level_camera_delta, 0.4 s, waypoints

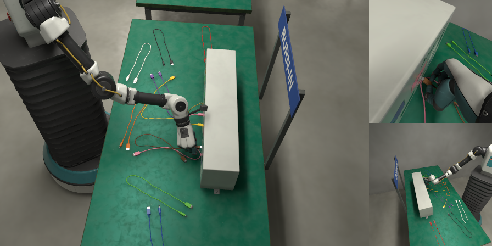R 89 1310 783, 34 94 4, 0 4 -100, 2, tips 18 35 107, 19 57 108, 6 46 63, -10 43 56, -22 42 51. Base. Camera 1344, 3 82 57, 100 -3 0

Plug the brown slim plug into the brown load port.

R502499501500500500499t503520488i504481486m500500500r500500500l500500501 B500500500
